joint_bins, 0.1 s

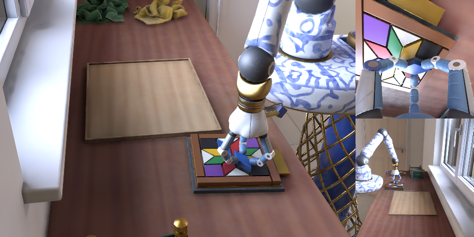R joints -52 40 -4 117 7 23 -33, 328 303 43, 0 0 -100, 26 97 0, 31, tips 0 -24 133, 21 11 132, -20 11 132. Torso joints 566. Base. Camera 640 1050 667, -17 -82 -54, -98 18 3

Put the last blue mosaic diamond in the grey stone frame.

128 130 128 128 128 126 128 29 128 128 128 128 128 128 128 128 128 128 128 128 128
